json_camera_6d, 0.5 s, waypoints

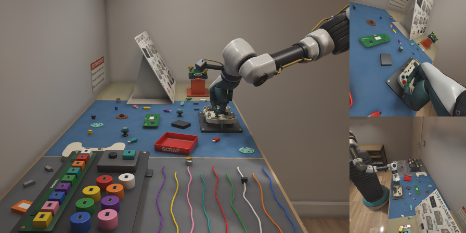R 134 -8 1040, 0 95 30, -23 -30 93, 1, tips 17 34 107, 18 57 108, 7 43 69, -10 41 61, -21 40 56. Base. Camera 372, 0 -95 -31
{"arm": {"position": [0.134, -0.008, 1.040], "rotation": [-0.974, 0.068, -0.215, -0.225, -0.296, 0.928], "gripper": 0.001, "thumb": [0.017, 0.034, 0.107], "index": [0.018, 0.057, 0.108], "middle": [0.007, 0.043, 0.069], "ring": [-0.010, 0.041, 0.061], "little": [-0.021, 0.040, 0.056]}, "base": [0.000, 0.000, 0.000]}

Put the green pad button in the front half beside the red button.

{"arm": {"position": [0.132, -0.014, 1.088], "rotation": [-0.996, 0.031, -0.084, -0.089, -0.305, 0.948], "gripper": 0.000, "thumb": [0.017, 0.035, 0.106], "index": [0.018, 0.054, 0.107], "middle": [0.006, 0.043, 0.070], "ring": [-0.010, 0.041, 0.061], "little": [-0.021, 0.040, 0.056]}, "base": [0.000, 0.000, 0.000]}
